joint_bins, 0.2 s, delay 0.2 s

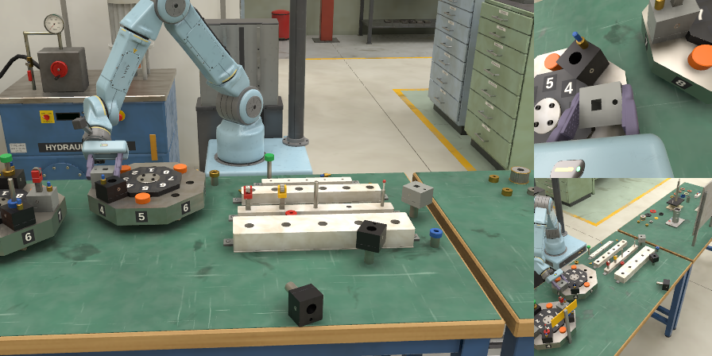R joints 45 33 -12 119 89 59 21, 478 -356 96, 84 0 -55, 0 -100 0, 53. Torso joints 480. Base. Camera 1801 0 655, -92 4 -40, 5 100 0

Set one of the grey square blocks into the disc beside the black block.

127 128 127 128 129 127 127 142 128 128 128 128
